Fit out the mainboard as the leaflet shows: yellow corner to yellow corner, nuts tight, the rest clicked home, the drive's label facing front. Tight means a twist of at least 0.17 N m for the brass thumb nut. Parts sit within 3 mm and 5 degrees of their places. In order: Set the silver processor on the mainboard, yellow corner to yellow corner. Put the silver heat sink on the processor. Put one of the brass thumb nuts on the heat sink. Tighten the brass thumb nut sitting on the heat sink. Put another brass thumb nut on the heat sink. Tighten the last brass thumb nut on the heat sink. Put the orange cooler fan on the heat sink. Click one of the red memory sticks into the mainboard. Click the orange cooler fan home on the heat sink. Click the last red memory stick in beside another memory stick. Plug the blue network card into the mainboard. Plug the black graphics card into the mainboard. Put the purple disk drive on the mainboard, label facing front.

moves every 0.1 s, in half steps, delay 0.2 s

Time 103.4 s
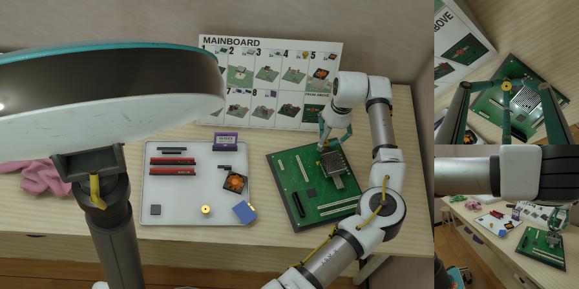C562 R594851438500600499529499404018t500484699i513508699m487508699e596771349

R498494498498658498500
R498494498498658498500
R498494498498658498500
R498494498500660500500
R498494498500660500500m515486493
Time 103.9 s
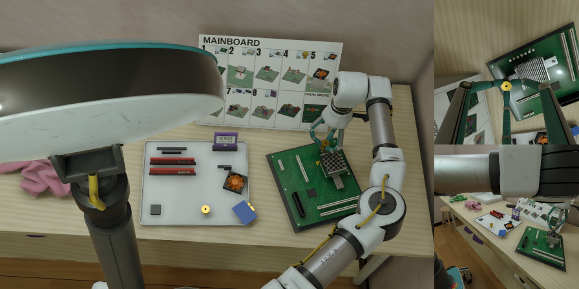C562 R594851438500600499437499422018t500484699i513508699m487508699e596770349

R498494498500658498500
R498494498500658498500
R498494498498658498500
R498494498500658500500e496498507
R498494498500658500500
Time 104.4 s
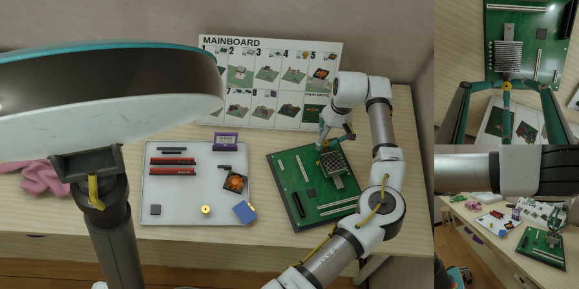C562 R594851438500600500405500530018t500484699i513509699m487508699e596769349

R499492496500606500500t500507498i491494497m508493497
R499492496500514500500t500501500i500501500m500501500
R498494498500428500500t500499500i501501500m499500500
R497494497500374500500t500498500i501500500m498500500
R497496497500352500500t500498500i501499500m498501500
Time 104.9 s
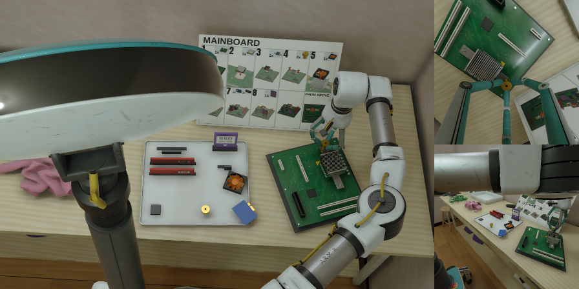C562 R594851438500600500459500591020t500484699i514509700m486509699e596768349

R497498497500344500500t500498500i502500500m498502500
R497498497500342500500t500498500m498502500e497506505
R497498497500342500500t500498500i503502500m498501500
R497496497500342500500t500498500i502501499
R497496497500342500500
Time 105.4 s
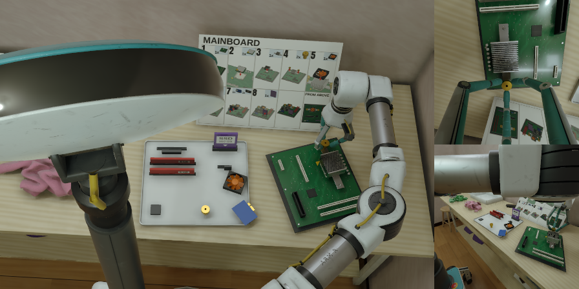C562 R594850438500600499402500519027t500481699i517511700m483510700e596770349

R498498498502340500500
R498498498502340502500
R498498498500342500500i501499500e497508505
R498496498500342500500
R496496499502342500500
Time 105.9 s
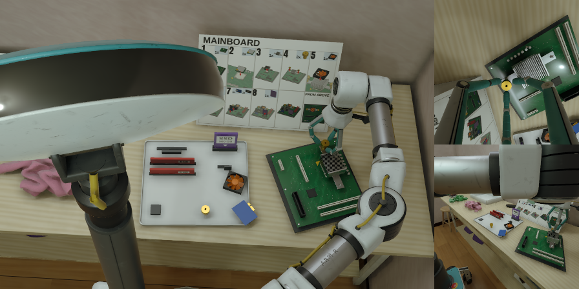C562 R594851438500600500438499422030t500479699i518512699m482510700e596770349

R496496499502342500500
R498496498502342500500
R498496498500342500500e495500505
R498496498500342500500
R497496497500340500500
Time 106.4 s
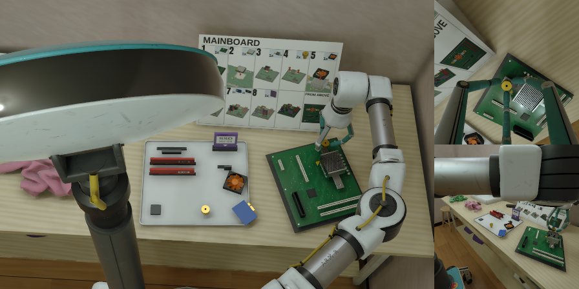C562 R594851438500600500530500405030t500479699i519510699m482510700e596771348

R497498497500340500500
R498498498500340500500
R498498498500342502500
R497496497500342502500
R497496497500342502500t500505500i496498500m505497500
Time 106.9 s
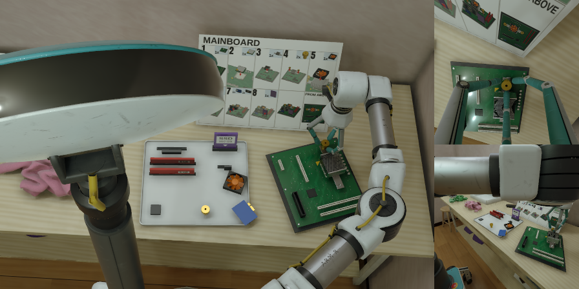C562 R594851438500600499600500494030t500479699i519510699m482510700e596771349

R496496499502342500500
R498496500502368500500i496498500
R498498498500414500500t500499500i496498500m501500500
Rt500499500i496498500
R497498497500484500500t500504499i496497499m506497498
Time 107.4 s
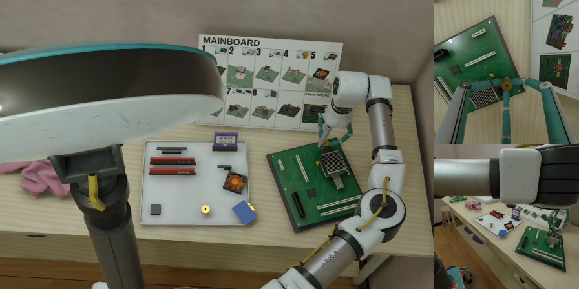C562 R594850438500600500554500584022t500483699i516509699m485508700e596772348

R497496497t500508498i493495497m510495497
Rt500507498
Rt500507498i491494496m510494496
R497496497500508500500t500509497i489492495m512492495
R497496497500548500500
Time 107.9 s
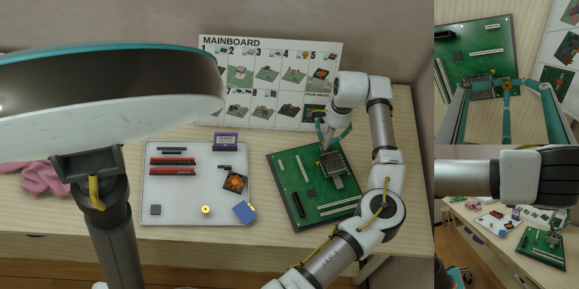C562 R594851438500600500537501593020t500484699i514509699m486508700e596773348

R496496499500596500500e494494507
R496496499500632500500i489493496
R496496499500650498500
R496496499500656498500
R496496499500658498500t500510497i487492496m514491495
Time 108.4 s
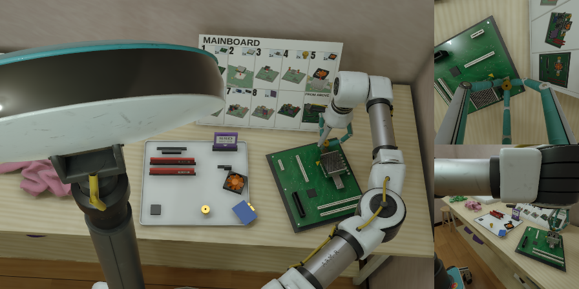C562 R594851438499600499570501571019t500484699i514509699m487508699e596772349

R498496500500658500500t500511497i486491495m515490494
R498496500500658500500t500513496i484490494m517489493
R498498500500660500500
R498498500500660500500
R498498500500660498500
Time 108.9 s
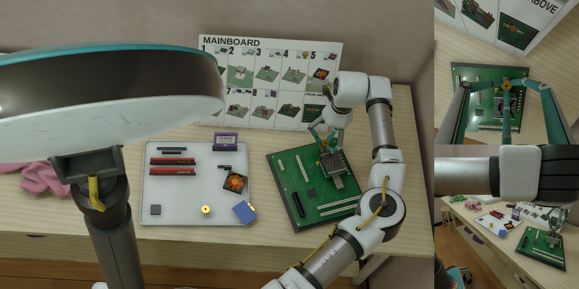C562 R594851438500600500596500472019t500484699i513509699m487508699e596771349

R498498500498658498500e495498505
R498498500498658498500
R498498500500658500500
R498498498500660500500
R498498498500660500500
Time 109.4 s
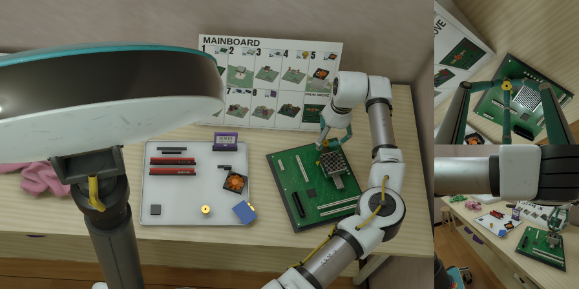C562 R594851438500600499519499402018t500485699i513509699m487508699e596771349

R498498498498660498500e495498505
R498498498498658498500
R498498498498658498500
R498498498500658500500
R498498498500660500500
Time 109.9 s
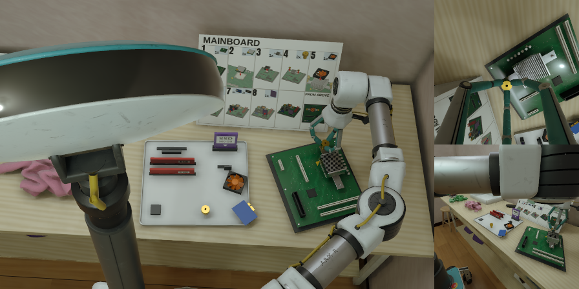C562 R594851438500600499429499430018t500485699i513509699m487508699e596770349

R498498498500660500500e495496505
R498498498498660500500
R498498498498658498500m516488493
R498500498500658498500
R497500497500644498500t500509497i488493496m513490495
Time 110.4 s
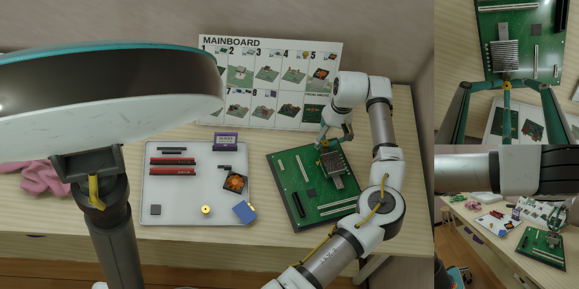C562 R594851438499600500409500541018t500485699i513509699m487508699e596769349

R498498498500566500500t500503499i496498499m504497499
R498498498500476500500t500499500i501500500m500501500
R498500498500404500500t500499500i501501500m499501500
R497500497500372500500t500498500i502501500m498501500
R497498497500360500500t500498500i502500500m498501500
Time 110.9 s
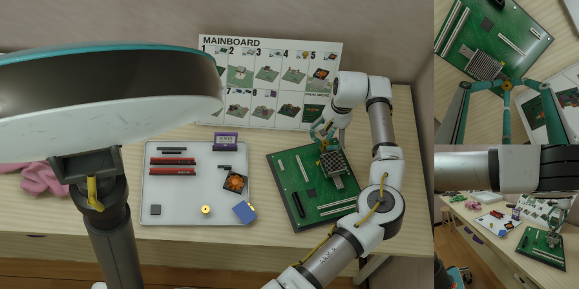C562 R594851438500600499456500590020t500483699i514510699m486508700e595769349

R496496499500356502500t500497500i503500500m497502500
R497494497500354500500t500498500i502501500
R496496499502354500500m498501500e499504504
R497496497502354500500t500499500i501500500
R498496498500354500500m499500500
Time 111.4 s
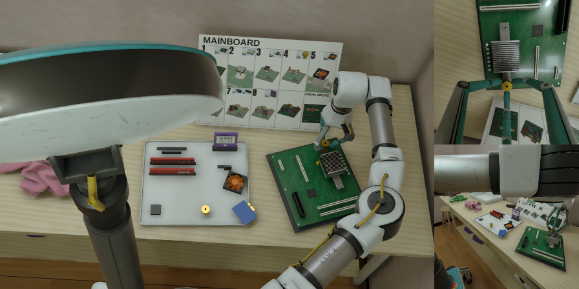C562 R594851438500600499404500529027t500480699i517511700m483510700e595770349

R498494498500354500500
R498496498500354500500
R498498498500354500500
R498498498500354500500
R496496499502354502500
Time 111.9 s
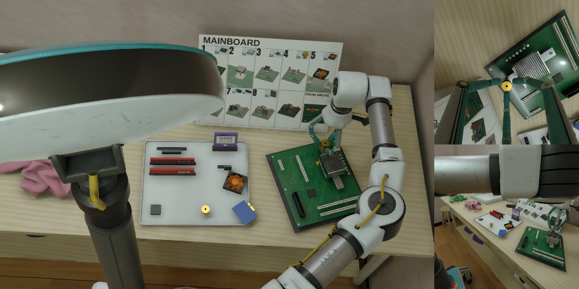C562 R594851438500600499424499435030t500479699i518511700m482511700e596770349

R496496499502354502500e497504503
R498498498502354500500
R498498498500354500500
R497498497500354500500
R497496497500356500500t500502501i498498500m503498500
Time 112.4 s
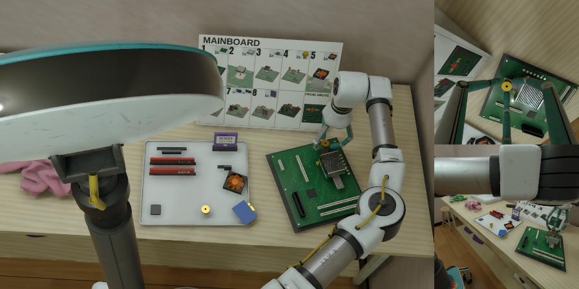C562 R594851438500600499525500403030t500479699i518511700m481511700e596771349

R497498497502356500500t500504501i496497500m505497500
R498496498502362500500t500504500i496497500
R498496498500398500500t500506500i495497500m505497500
R498496500500442500500t500506500i499500500m500500499
Rt500504499i496497498m505497498
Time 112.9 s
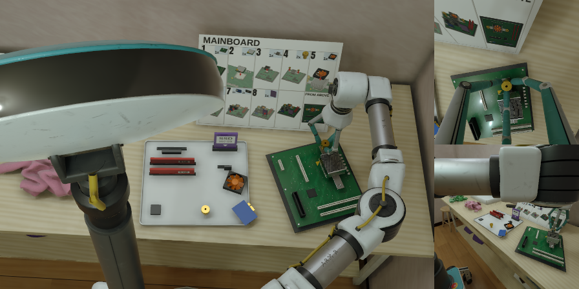C562 R594851438500600500595500468023t500482700i515509700m485509700e596772349

R498498498500492500500t500508496i489493495m513493495
Rt500513494i483490493m520489492
hold
Rm519491493
R497496495500520500500t500520493i476487490m527486488
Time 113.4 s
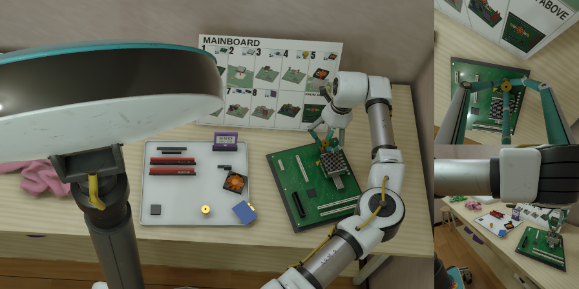C562 R594851438500600500600500493019t500484699i513507699m485508699e596772349

R499494496500554500500t500523491i472485487m532483485
R498494498500584500500t500523491i471485487
R498494498500604500500t500523491i469487486m530481485e497498505
R498494498500612498500i468489486m529480485
R498494498500614498500
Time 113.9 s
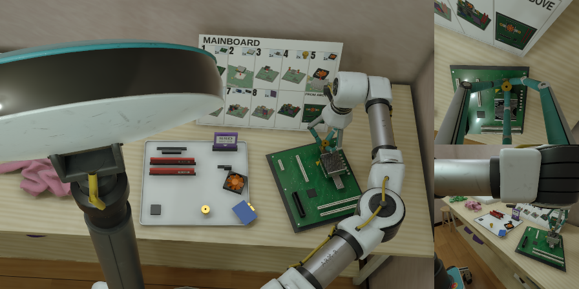C562 R594851438500600499596500471017t500485698i514505699m488509699e596772349

R498494498500616498500
R498494498500616500500
R497494497500608500500
R497494497500596500500i468489486m529479485
R497494497500584500500
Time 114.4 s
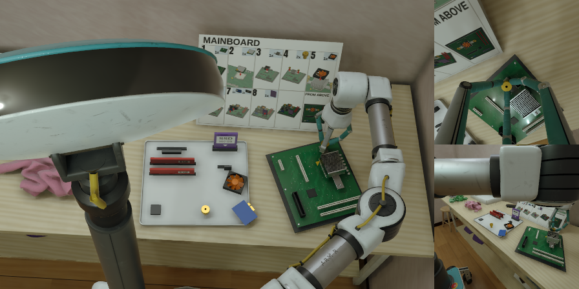C562 R594851438500600500548500412017t500485698i514506699m487509699e596771349

R497494497500576500500i467490486
R497494497500574500500e494496507
R497494497500572498500
R497494497500572498500
R497494497500572500500
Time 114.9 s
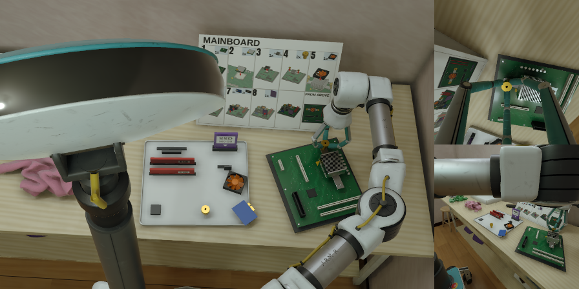C562 R594851438499600500495499400017t500486698i513506699m487509699e596771349

R497494497500564500500i466491486m528478485
R497494497500550500500
R497494497500536500500
R496494499500528500500
R496494499500526500500
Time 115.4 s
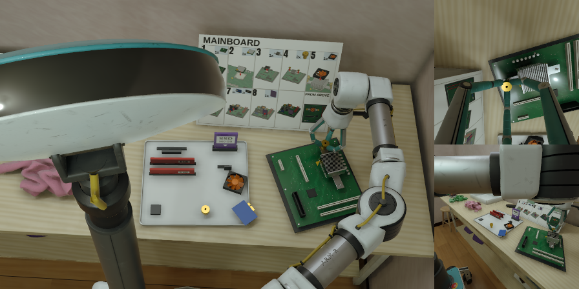C562 R594851438499600500449499414017t500486698i513506699m487509699e596770349

R497496497500494500500t500522492i465492486m528477485
hold
hold
hold
hold
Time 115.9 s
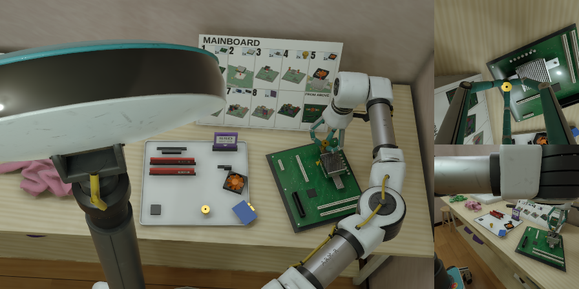C562 R594851438499600499440499420017t500486698i513507699m487508699e596770349

Rt500512496i481495494m517487493
Rt500501500i498500500m502499500
Rt500499500i501500500m499500500
Rt500499500i501501500m499501500
Rt500499499i501501499m498501499
Rt500498500i501502500m498501500
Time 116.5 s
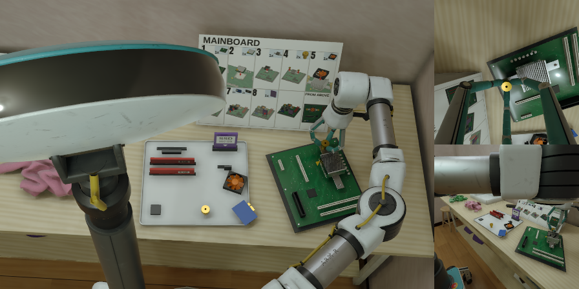C562 R594851438499600499442499418020t500484699i514507699m485509700e596770349

Rt500497500i502502500m497501500
Rt500498500i501502500m498501500
R498496498500488498500i501501500m498501500
R498498498500466498500t500499500i501501500
R498496498500452500500t500499501
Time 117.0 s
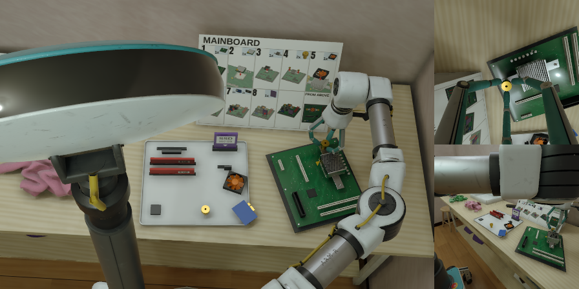C562 R594851438499600499442499418028t500480699i517510699m482511699e596770349

R498496498500454500500t500498501i501501500
R498494498500466500500
hold
Ri501500500
hold
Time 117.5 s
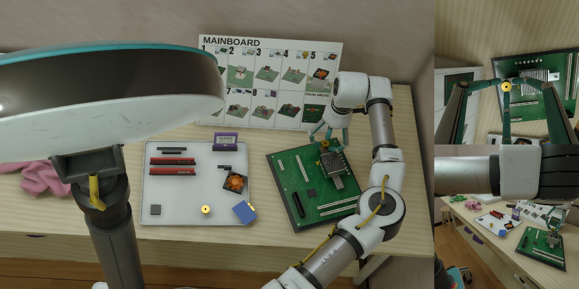C562 R594851438500600499465499406030t500478699i518511699m481511700e596771349

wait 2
Rt500505500i496498500m504497500
hold
Rt500505500i496498500m504497500
Rt500501500i496498500m501500500
Ri496498500
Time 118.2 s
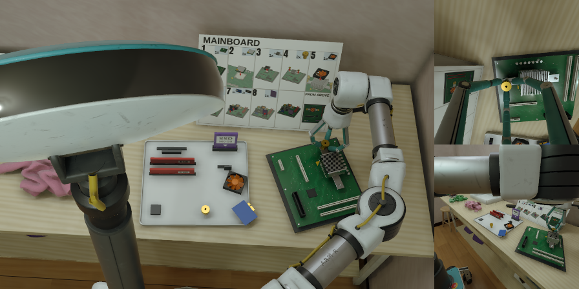C562 R594851438500600499467499406026t500481699i517510699m483510700e596771349

hold
Rt500506498i494497498m508495497
Rt500518494i481489492m522487491
Rt500524491i473484487m529483487
Rm529484487
R497496497500504500500i473484487
R497496497500512500500t500522491m530483486
R497496497500522500500t500525490i469482484m534481484
R497496497500528500500t500528488i466480481m537479480
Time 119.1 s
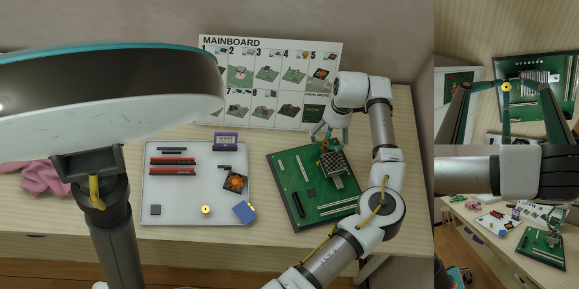C562 R594851438500600499467499406018t500485699i512507699m485508699e596771349

R495496497500530500500t500529488i464480480m539478479
R497496497500530500500i463481480m538477479
R497496497500530500500t500522492i470487486m530480486
R497496497500532500500i469488485m529479485
R497496497500532500500t500519493i472491488m525480488
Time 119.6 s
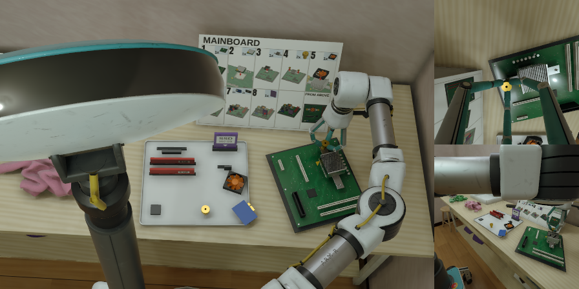C562 R594851438499600499451499413017t500486698i513505698m487510699e596771349

R497496497500532498500i471492488m524479488
R497496497500532498500t500523491i467490485m527476485
R497496497500532498500t500526490i463489483m530473483
R497496497500532500500t500529488i459488480m533470480
R497496497500532500500t500528488i458490480m532469480
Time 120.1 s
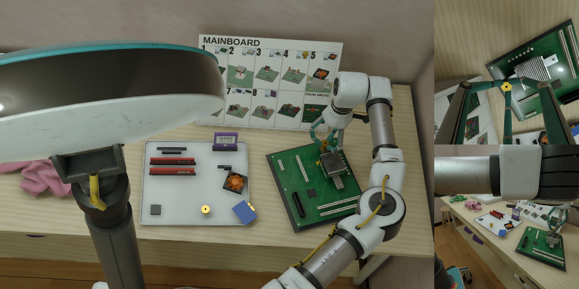C562 R594851438500600499432499427017t500486698i514503698m489511699e596771349

R497494497500528500500i457492480m531468480
R497494497500522500500i457493480m530467480
R496494499500518500500
R496494499500514500500i457494480m530466480
R496496499500512500500i456495480m529465480
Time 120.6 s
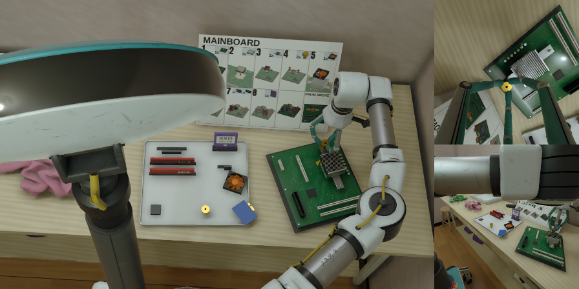C562 R594851438500600499419499441016t500486698i513502698m489512699e596771349

R496496499502512500500
R496494499502512500500i456496480m529463479
R496494499500512498500
R496494499500510498500
R496496499500510498500t501527489i456497480m529462479
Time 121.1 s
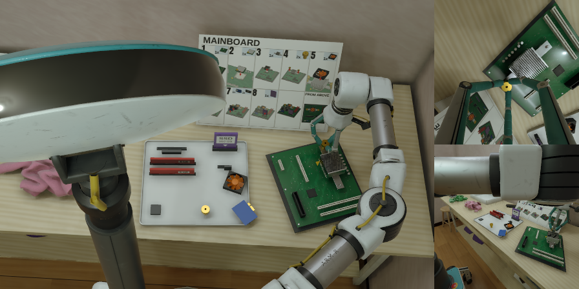C562 R594851438499600500415499448016t500486698i513503698m488511699e596771349

R496496499500510500500
R496494499500512500500t501527489i455498480m528462479
R496496499500512500500
R496496501502512500500
R497496497500500500500t501526490m535469479
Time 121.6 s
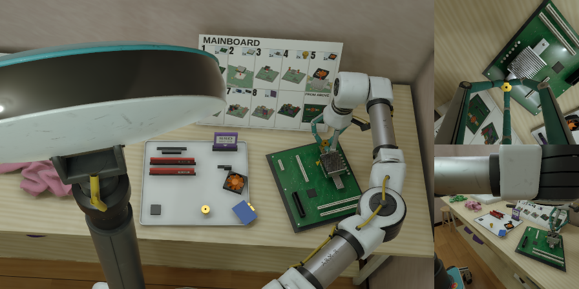C562 R594851438500600499411499454016t500486698i511506698m484507699e596771349

R496496499i459492480m538474479
hold
Ri462489481m541477479
Ri463488480m542478478
R497496497500500500500i463487480m542479478
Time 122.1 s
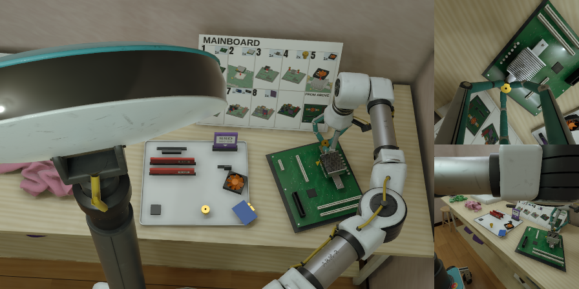C562 R595851437499600499411499454017t500488697i507510698m480502699e596771348

Rm543480478
Ri464486481m544481478
hold
Rt500524491i465485481m545482478
R497496497500500500500
Ri465484481m546484478
hold
Rt499523491i466483481m547485477
Rt499515495i477488489m531488488
Rt500504499i494497498m508497498
Rt500499500i500501500m499500500
Rt500499500i501501500m499501500
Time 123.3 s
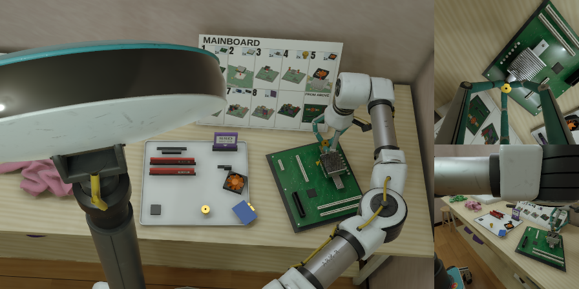C562 R595851437499600499411499454017t500488698i508509698m480504699e596771348

Rt500499500i501502500m499501500
Rt500498500i501502500m499501500
Rt500497500i503502500m497502500
Ri502501500m498502500
Rt500498500i505501500m501502500
Rt500497501i505500501m503503500
R498496498t500497501i506500501m504503500
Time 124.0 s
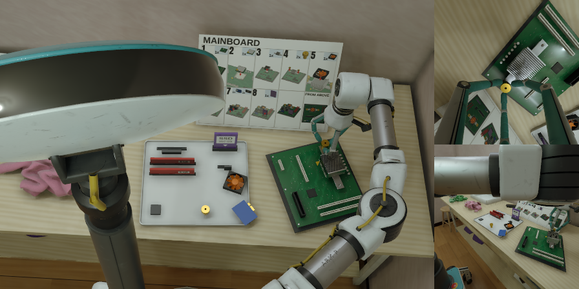C562 R595851437499600499411499454028t500482698i512512698m475507700e596771348

R494490499502500498500t500497501i504499501
R490484498505500497500i505499501
R483474492509494496500
R473468484516488491500t500496500i507502501m498502500
R457468472526478485500i506503500m498503499
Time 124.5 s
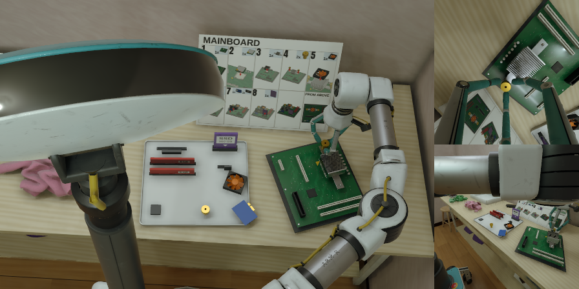C562 R594850437500600500411500454030t500478699i517510699m479510700e597770348

R443472461535468479500t500496500i503502500
R427476451545460475500
R416480446548454470500
R405484442546450467500
R397490438540446466500
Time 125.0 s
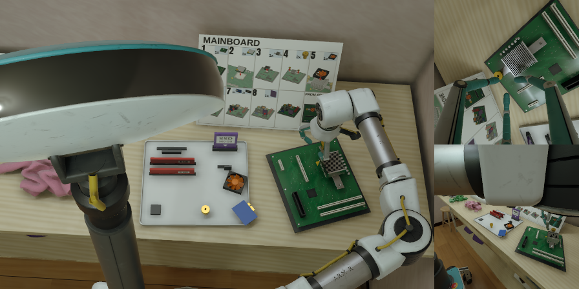C562 R586845433510597522423522440040t500474699i523513700m478513699e605767334

R389492436530440466500
R384496433520438466500e511496472
R378498431512434466500e502492490
R377502429503434468500e497488505
R375502429493432470500e488488524
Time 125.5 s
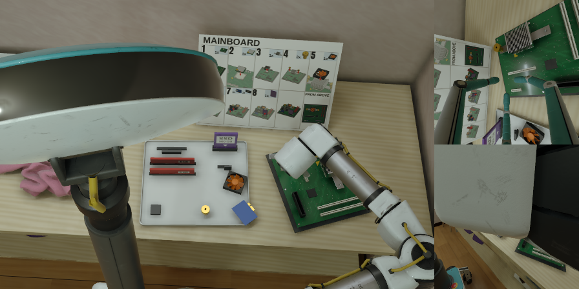C562 R566843422517585550459553426040t500473699i523513700m477513699e611767321

R374502431484432472500e481482541
R375502435475430474500e474474554
R377504435468430478500
R379504438461430481500
R380508440456430484500
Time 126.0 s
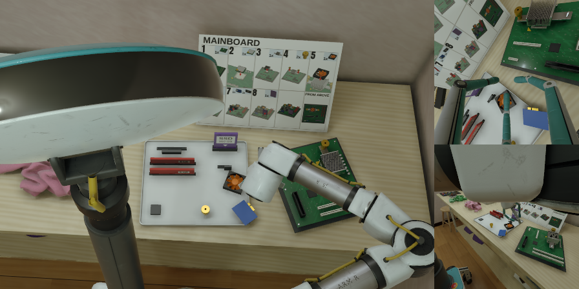C562 R543844411511585552503552415040t500473699i523513700m477513699e608763327

R381510445452430485500
R387516448449432489500e435486590
R394520452451436491500
R405524456454444494500
R422528464460454497500
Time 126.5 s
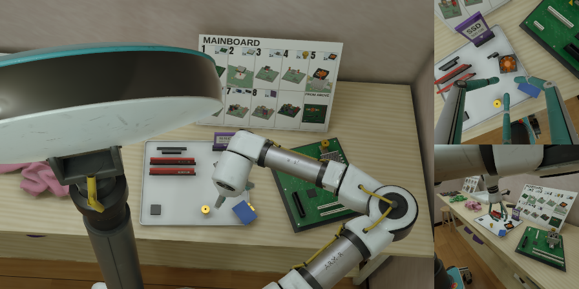C562 R519847397502596528550523417040t500473699i523513700m477513699e597758344

R441528472469464499500
R461526483480476500500
R476520488488486499500
hold
hold
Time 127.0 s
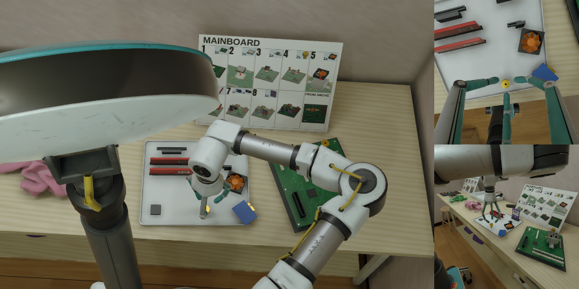C562 R504853389500600502575501434040t500473699i523513700m477513699e585760358

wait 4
R498500500
hold
hold
hold
R498504498
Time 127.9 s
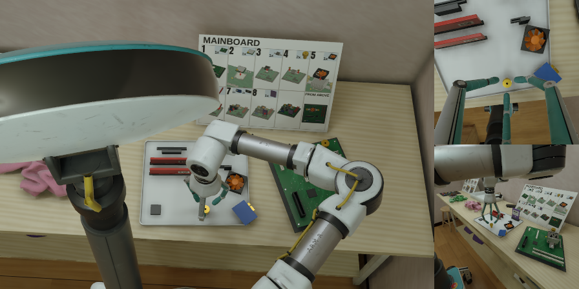C562 R503854388501600500576500435040t500473699i523513700m477513699e584761360

R499510496500498500500
R499520494
R499526494502498502500
R499524494
R499520496
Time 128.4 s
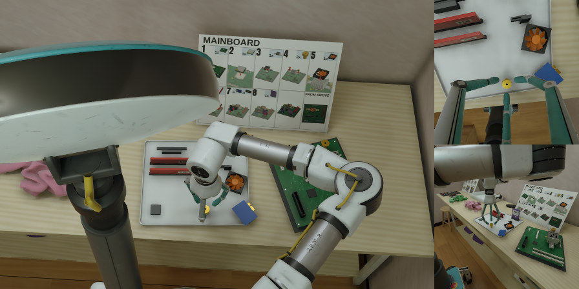C562 R503856388500600500577500436040t500473699i523513700m477513699e584762360

R498512498500500500500
hold
hold
Rt500503500i497499500m502499500
Rt500505500i495498500m503498500
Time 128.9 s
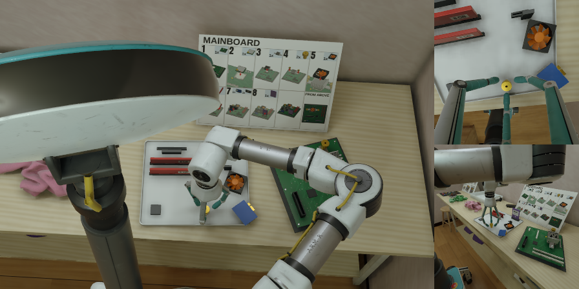C562 R504860388500600500577501436040t500473699i523513700m477513699e585765360

Ri495497500m503498500
Rt500505500i496497500m503498500
Rt500505500i496497500m503498500
Rt500505500i496497500m503498500
Rt500505500i495498500m503498500
